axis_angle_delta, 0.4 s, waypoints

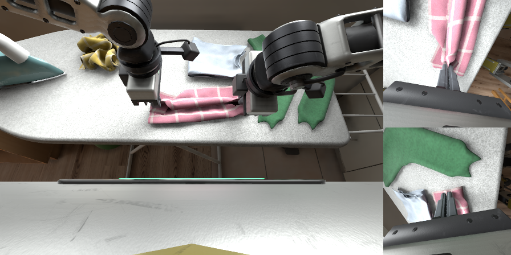R 341 -124 906, 31 0 -95, -95 0 -31, 2. L 331 84 908, 1 0 -100, -100 0 -1, 2. Base. Head 0 66. Camera 100 0 1275, 41 0 -91, 0 -100 0

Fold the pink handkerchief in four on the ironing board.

right position: -0.4 0.0 2.5; rotation: -0.07 1.00 -0.01 6.8; gripper: 0.0
left position: -0.6 -0.3 2.9; rotation: 0.06 1.00 -0.03 0.5; gripper: 0.0
base: 0.0 0.0 0.0
